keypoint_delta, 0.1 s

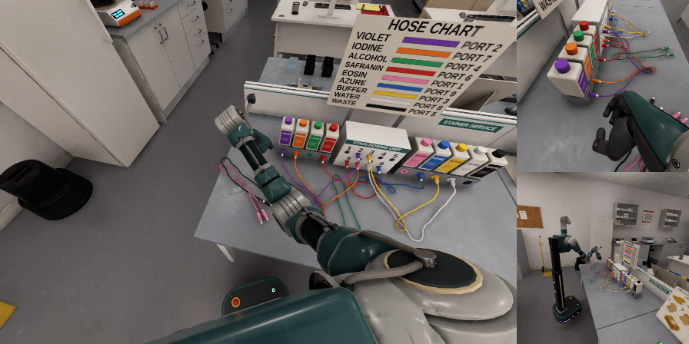R 3 563 519, -6 82 57, 88 31 -36, 12, tips 17 28 106, 17 67 108, 6 44 74, -10 40 66, -21 39 59. Base. Head -15 56. Camera 1514, 0 83 56, 100 0 0

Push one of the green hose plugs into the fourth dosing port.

R517503491484499496494501498t500500500i500500500m500500500r500500499l500500500 B500500500
